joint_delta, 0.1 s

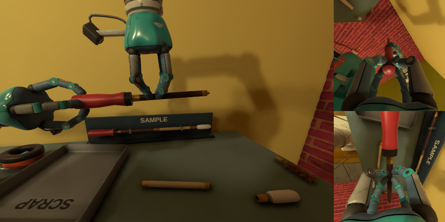R joints 110 32 -80 99 -79 88 -46, 408 -20 1072, 17 -8 -98, 70 -69 17, 13, tips 0 -11 122, 15 0 123, 0 15 123, -13 0 123. L joints 62 70 -81 108 22 46 -33, 413 124 1053, -1 -100 9, 100 -1 -9, 21, tips 0 14 121, 15 0 121, 0 -20 122, -18 0 122. Torso joints 448. Base. Camera 169 -13 1092, 96 -14 -24, -15 -99 0

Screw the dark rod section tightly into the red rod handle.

R497493499485512509488487t500531474i457500455m500457455r541500456 L455492564498449490259485t498483490i468490475m493545457r543495455 T501
